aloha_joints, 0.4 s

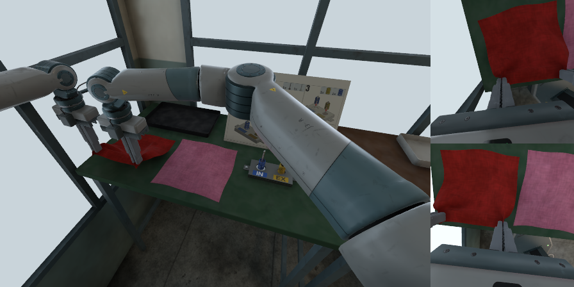R joints 95 -4 -94 70 -85 88 -75, 629 137 81, 1 0 -100, -53 -85 -1, 3. L joints 97 36 -99 75 97 -87 7, 722 283 81, 0 0 -100, -53 -85 0, 2. Torso joints 620. Base. Head -13 41. Camera 140 -17 533, 74 -17 -65, -23 -97 0
[1.699, 0.629, -1.725, 1.314, 1.685, -1.522, 0.116, 0.02, 1.663, -0.067, -1.636, 1.220, -1.475, 1.530, -1.305, 0.02, 0.620, 0.000, 0.000, 0.000, -0.228, 0.708]

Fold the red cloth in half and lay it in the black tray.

[1.847, 0.579, -1.676, 1.256, 1.773, -1.686, 0.117, 0.00, 1.811, -0.038, -1.544, 1.202, -1.364, 1.670, -1.334, 0.03, 0.620, 0.000, 0.000, 0.001, -0.228, 0.708]
